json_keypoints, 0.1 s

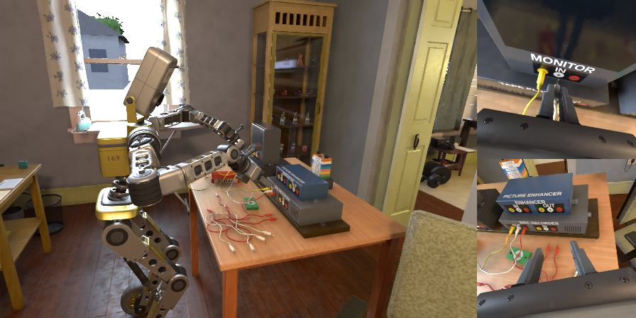R 453 -366 1000, 74 20 -64, 26 -96 0, 47. L 600 131 949, 71 -3 -71, -5 -100 0, 10. Base. Camera 27 -1261 1409, 33 89 -31, 94 -34 2
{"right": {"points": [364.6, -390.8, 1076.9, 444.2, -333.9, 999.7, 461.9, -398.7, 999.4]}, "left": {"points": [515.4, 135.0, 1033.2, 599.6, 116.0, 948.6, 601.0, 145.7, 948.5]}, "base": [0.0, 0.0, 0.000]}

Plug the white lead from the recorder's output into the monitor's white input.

{"right": {"points": [364.6, -390.9, 1077.0, 444.2, -334.0, 999.8, 461.9, -398.8, 999.5]}, "left": {"points": [519.0, 135.5, 1033.3, 603.4, 121.4, 948.6, 604.4, 141.4, 948.5]}, "base": [0.3, 0.0, 0.000]}
